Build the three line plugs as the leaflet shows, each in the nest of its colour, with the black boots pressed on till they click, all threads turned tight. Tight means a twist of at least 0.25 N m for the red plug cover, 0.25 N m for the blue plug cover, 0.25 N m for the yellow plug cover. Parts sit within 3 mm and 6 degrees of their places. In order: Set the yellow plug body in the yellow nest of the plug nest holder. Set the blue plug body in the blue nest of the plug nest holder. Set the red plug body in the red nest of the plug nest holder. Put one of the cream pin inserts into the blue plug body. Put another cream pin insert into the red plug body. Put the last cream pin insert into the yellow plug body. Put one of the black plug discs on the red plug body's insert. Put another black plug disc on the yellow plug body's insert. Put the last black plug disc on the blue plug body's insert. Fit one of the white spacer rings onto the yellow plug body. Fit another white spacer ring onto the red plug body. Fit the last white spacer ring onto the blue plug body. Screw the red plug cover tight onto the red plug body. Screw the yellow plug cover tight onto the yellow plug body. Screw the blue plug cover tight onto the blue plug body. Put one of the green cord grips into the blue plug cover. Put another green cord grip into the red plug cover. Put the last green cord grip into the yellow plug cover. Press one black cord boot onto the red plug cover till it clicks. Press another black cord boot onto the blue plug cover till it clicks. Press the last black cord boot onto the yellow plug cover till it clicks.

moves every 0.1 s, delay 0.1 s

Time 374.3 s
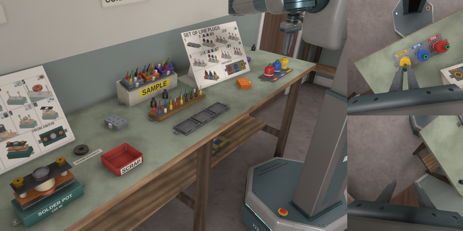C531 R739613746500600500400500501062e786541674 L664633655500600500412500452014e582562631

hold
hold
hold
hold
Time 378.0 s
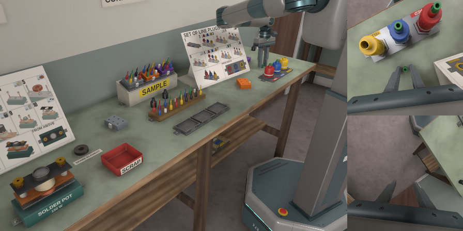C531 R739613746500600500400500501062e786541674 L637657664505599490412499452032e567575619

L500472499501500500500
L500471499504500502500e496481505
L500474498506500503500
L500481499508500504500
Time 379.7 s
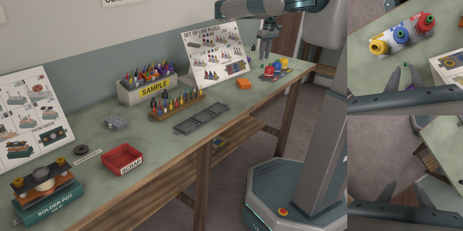C531 R739613746500600500400500501062e786541674 L637645664500600500412500452032e564567621

L499522499
L499527499501500500500
L499525499
L499519498
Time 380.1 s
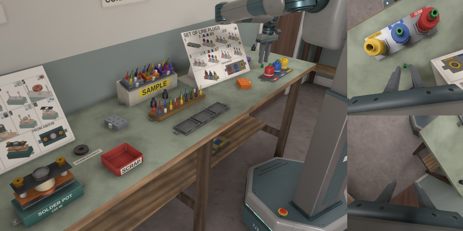C531 R739613746500600500400500501062e786541674 L637652664500600500412500452032e565571620

hold
L499504499
L499501499
hold
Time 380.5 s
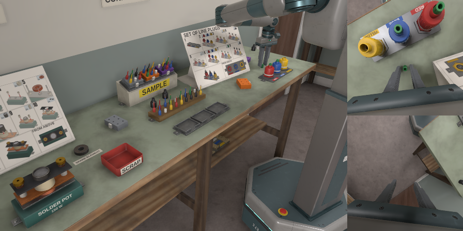C531 R739613746500600500400500501062e786541674 L637656664500600500412500452032e565573619

L500500499500500500478
L500499499
hold
hold
hold
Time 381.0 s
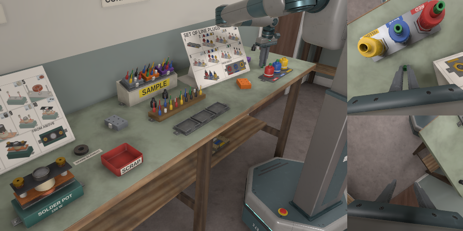C531 R739613746500600500400500501062e786541674 L637656664500600500412500452014e565574619

hold
L500493499
L500485499
L499470499e497482505
L501456498e496474507
L509446495e499469510
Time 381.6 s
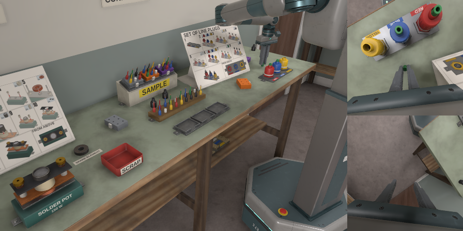C531 R739613746500600500400500501062e786541674 L637652664500600500412500452014e565572620

L520445491e508471514
L537457486e522480518
L550472481e534490520
L557484480
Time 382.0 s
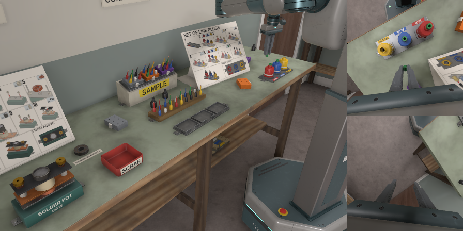C531 R739613746500600500400500501062e786541674 L642636662500600500412500452014e566562624

L556491480
L544495483
L531497488
L517498492
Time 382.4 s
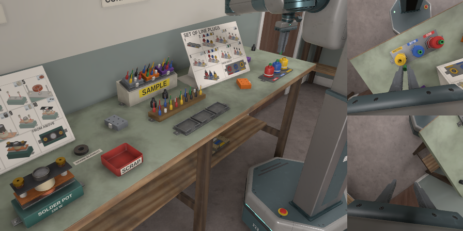C531 R739613746500600500400500501062e786541674 L660632656499600500412499452014e579562629

hold
hold
hold
hold
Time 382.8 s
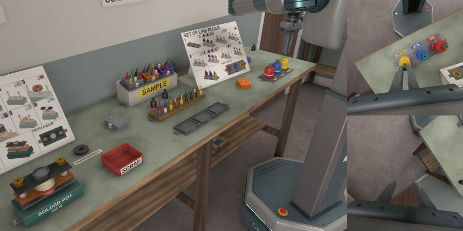C531 R739613746500600500400500501062e786541674 L664632655500600500412500452014e582562630

hold
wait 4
L500505499
L500510499
L500513499
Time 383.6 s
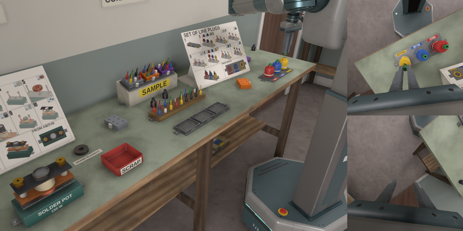C531 R739613746500600500400500501062e786541674 L664633655500600500412500452014e582563630

L500513499
L500512499
L499511499
L499509498
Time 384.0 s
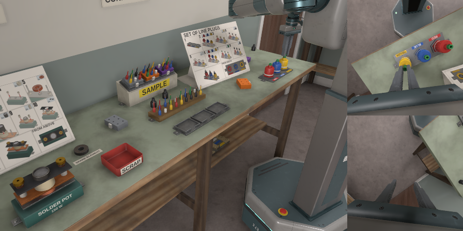C531 R739613746500600500400500501062e786541674 L664637655500600500412500452014e583565630

L499510498
L499509499
L500503500
hold
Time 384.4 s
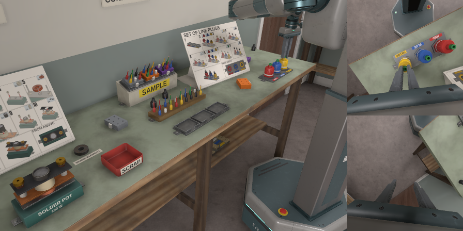C531 R739613746500600500400500501062e786541674 L664640655500600500412500452014e583567629

hold
hold
hold
L500500499500500500514
hold
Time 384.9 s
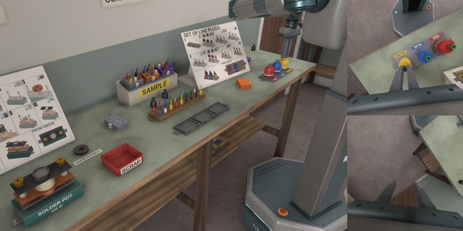C531 R739613746500600500400500501062e786541674 L664640655500600500412500452014e583567629

hold
hold
L499495498
L499489498
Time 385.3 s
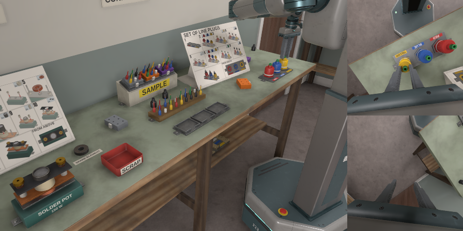C531 R739613746500600500400500501062e786541674 L664640655500600500412500452028e583568629

L497479497
L493469495500502500500e492480503
L481470489500508500500
L464479480500516500500
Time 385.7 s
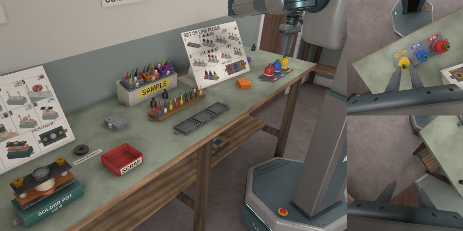C531 R739613746500600500400500501062e786541674 L663635654500600500412500453028e582565630

L449491471500522500518
L439498466500526500500
L436501465500527500500
L436501464499528500500
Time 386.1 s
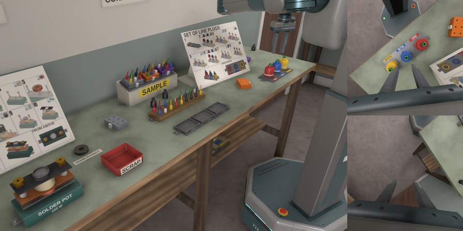C531 R739613746500600500400500501062e786541674 L647630646500600501403500476046e567560625

L437502464499528500500e441488460
L437502464499528501500
L436502464499528501500
L436502464499528501500
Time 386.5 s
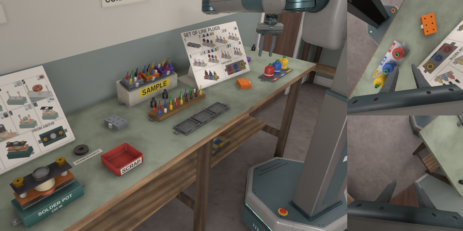C531 R739613746500600500400500501062e786541674 L626631635500600501400500507046e547557612

L436502464499528500500
L436501464500527500500
L436502464500527500500
L436502464500528501500
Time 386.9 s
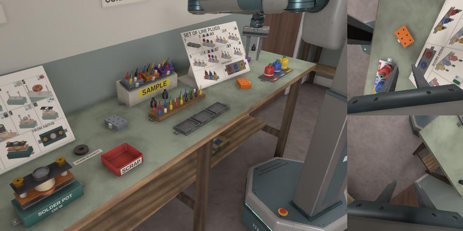C531 R739613746500600500400500501062e786541674 L608632625500600500406500534046e529553593

L436502464499528501500e462483429
L436502464500528501500e467482426
L436502465500528500500
L436502464500528500500
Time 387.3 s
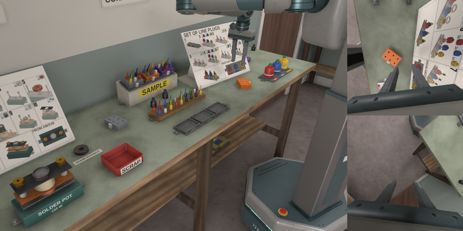C531 R739613746500600500400500501062e786541674 L584633613500600500423500564046e516548570

L436501464500528500500
L436502464500528501500
L436502464500528501500
L436502464500528501500e498488427
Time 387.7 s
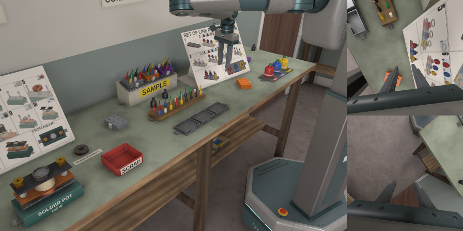C531 R739613746500600500400500501062e786541674 L564634602501600501447500585046e509544543

L436502464500528501500
L436502464500528501500
L436502465500528501500
L436502465500528501500
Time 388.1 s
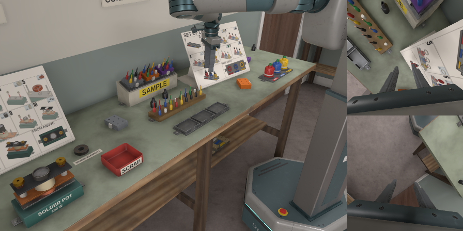C531 R739613746500600500400500501062e786541674 L546634592500600501472500596046e509541519

L436502464500529500500
L436502464500529500500
L436502465500528501500
L437502465500528501500
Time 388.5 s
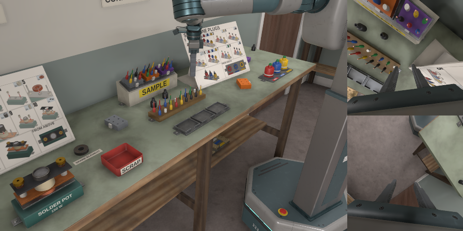C531 R739613746500600500400500501062e786541674 L525635581501600500503499600046e513540501

L437502464500528501500
L436502464500528501500
L442506467500526501500
L453514473500522501500
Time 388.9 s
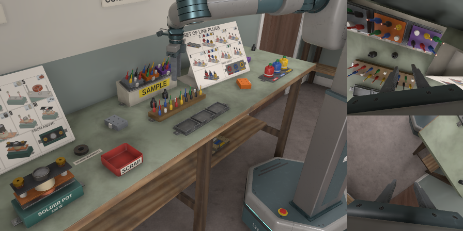C531 R739613746500600500400500501062e785541674 L501636569501600501537499593046e517540491

L468520482500515501500
L482521489
L492516495500504501500
L498510497
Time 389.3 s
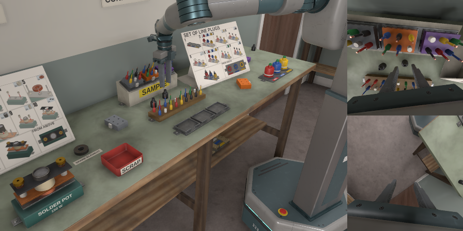C531 R739613746500600500400500501062e785541674 L491642564501600500551499586046e517540489

hold
hold
hold
hold
hold
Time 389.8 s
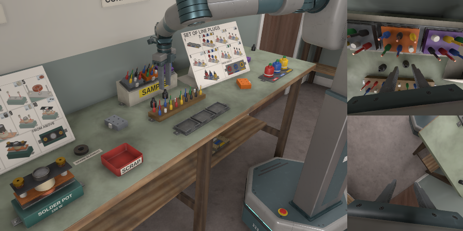C531 R739613746500600500400500501062e785541674 L490644563500600500552500585046e517541490

hold
L501498501
hold
hold
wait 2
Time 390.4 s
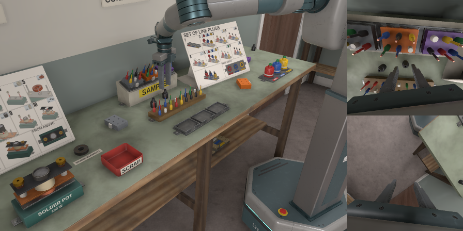C531 R739613746500600500400500501062e785541674 L491644564500600500552500585046e517541490

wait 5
L501504500
L501510500
L501520500
L501527500
L501530499
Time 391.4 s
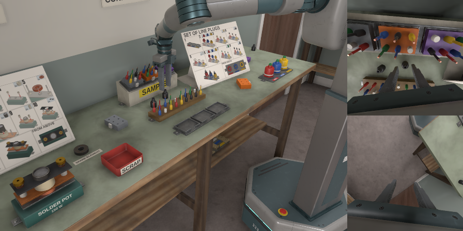C531 R739613746500600500400500501062e785541674 L491646564500600500552500585046e516541491

L501529499e493503516
L501522499
L500515499
L500508499
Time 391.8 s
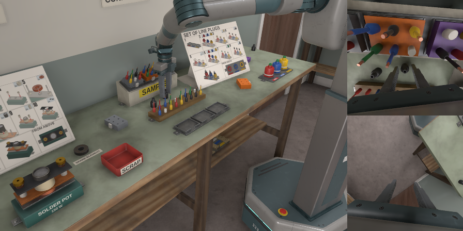C531 R739613746500600500400500501062e785541674 L491657564500600500552500585046e515543496

hold
hold
hold
L501499499500500500474
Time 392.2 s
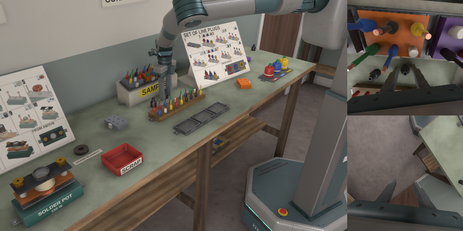C531 R739613746500600500400500501062e785541674 L491659564500600500552500585046e514543497

hold
hold
hold
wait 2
L500493500
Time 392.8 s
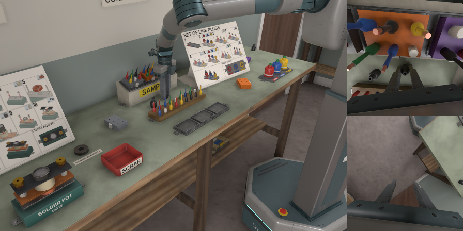C531 R739613746500600500400500501062e785541674 L491659564500600500552500585028e514543497

L501485500
L502470501
L508460503500498500500
L523462511500488500500
